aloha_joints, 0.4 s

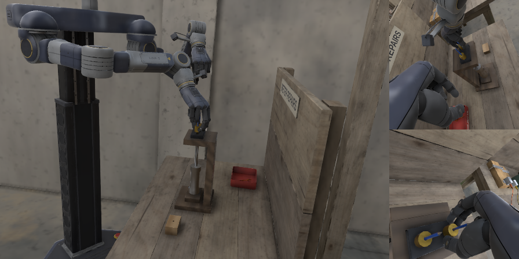R joints -15 87 -91 67 51 -86 87, 511 161 311, 0 0 -100, 100 -5 0, 22, tips 15 28 124, 23 66 126, 6 66 126, -10 40 64, -21 38 57. L joints 94 66 -44 123 99 -104 -8, 313 326 433, 0 0 -100, -86 51 0, 6, tips 15 -32 124, 15 -61 125, 6 -44 74, -9 -40 66, -22 -39 59. Torso joints 662. Base. Camera 1285 -613 642, -68 67 -30, 68 73 6
[1.639, 1.158, -0.762, 2.141, 1.728, -1.819, -0.132, 0.06, 0.015, -0.032, 0.124, 0.015, -0.061, 0.125, 0.006, -0.044, 0.074, -0.009, -0.040, 0.066, -0.022, -0.039, 0.059, -0.269, 1.522, -1.586, 1.167, 0.885, -1.495, 1.526, 0.23, 0.015, 0.028, 0.124, 0.023, 0.066, 0.126, 0.006, 0.066, 0.126, -0.010, 0.040, 0.064, -0.021, 0.038, 0.057, 0.662, 0.000, 0.000, 0.000]

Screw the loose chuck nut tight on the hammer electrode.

[1.640, 1.158, -0.761, 2.138, 1.729, -1.821, -0.135, 0.06, 0.015, -0.033, 0.124, 0.015, -0.061, 0.125, 0.006, -0.044, 0.074, -0.009, -0.040, 0.066, -0.021, -0.039, 0.060, -0.019, 1.507, -1.568, 1.304, 1.117, -1.026, 0.686, 0.23, 0.015, 0.029, 0.124, 0.023, 0.065, 0.125, 0.006, 0.066, 0.126, -0.010, 0.040, 0.066, -0.021, 0.038, 0.058, 0.662, 0.000, 0.000, 0.000]
